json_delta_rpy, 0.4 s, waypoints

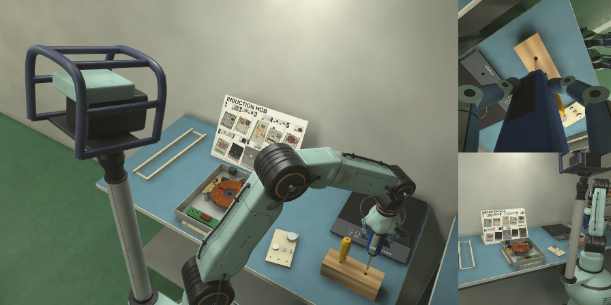R 401 -324 236, 1 -1 -100, -49 87 -1, 41, tips 0 -28 146, 22 13 146, -27 17 146. Base. Camera -406 -379 1201, 62 45 -64, 55 -83 -4

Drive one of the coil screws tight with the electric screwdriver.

{"arm": {"position": {"x": 96.2, "y": 106.0, "z": -2.3}, "rotation": {"roll": 0.4, "pitch": 0.0, "yaw": -20.1}, "grip": 0.18, "thumb": {"thumb_x": 0.0, "thumb_y": 18.2, "thumb_z": -7.4}, "index": {"index_x": -20.0, "index_y": -11.0, "index_z": -10.0}, "middle": {"middle_x": 22.3, "middle_y": -15.5, "middle_z": -10.9}}, "base": {"forward": 0.0, "left": 0.1, "turn_left": 0.0}}
